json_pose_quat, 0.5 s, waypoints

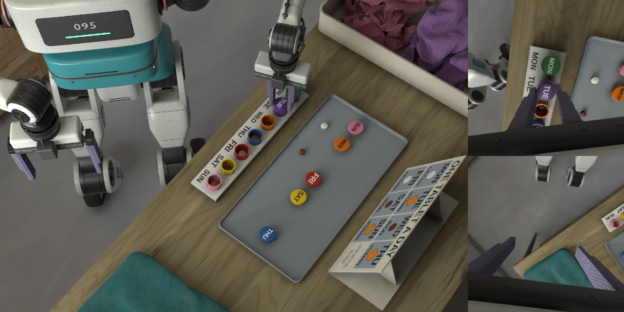R 465 -57 283, 0 0 -100, 0 100 0, 128. L 212 437 57, 0 0 -100, 43 90 0, 37. Base. Camera 1179 257 1562, -48 3 -88, 11 99 -3
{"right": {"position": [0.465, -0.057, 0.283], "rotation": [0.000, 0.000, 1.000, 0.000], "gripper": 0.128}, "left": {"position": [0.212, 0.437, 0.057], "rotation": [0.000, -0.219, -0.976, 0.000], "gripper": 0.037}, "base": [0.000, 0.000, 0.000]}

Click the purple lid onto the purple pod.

{"right": {"position": [0.465, -0.057, 0.282]}, "left": {"position": [0.212, 0.437, 0.049], "rotation": [-0.002, -0.223, -0.975, -0.002], "gripper": 0.056}, "base": [0.000, 0.000, -0.001]}
